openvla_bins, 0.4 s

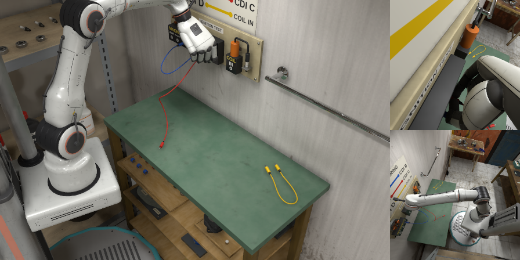R 37 -285 1562, 6 50 86, 65 63 -42, 0, tips 25 53 155, 26 77 157, 9 64 89, -14 61 80, -32 59 72. Base. Camera 1049, -2 -78 -63

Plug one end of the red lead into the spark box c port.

130 126 129 128 128 128 1 128 128 128 128 128 128 128 128 128 128 128 128 128 128 128 128 128 128
